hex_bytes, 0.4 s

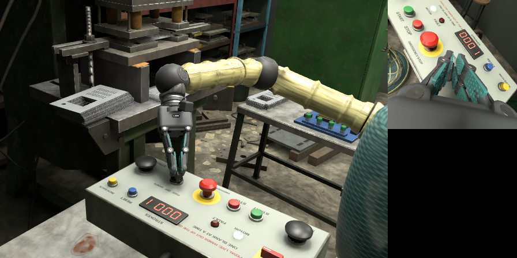R -9 466 786, 12 67 -73, -99 0 -16, 10. Base. Camera 1371, 3 42 91, 100 -6 0

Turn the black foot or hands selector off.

8007FC812693800952FFF800800800
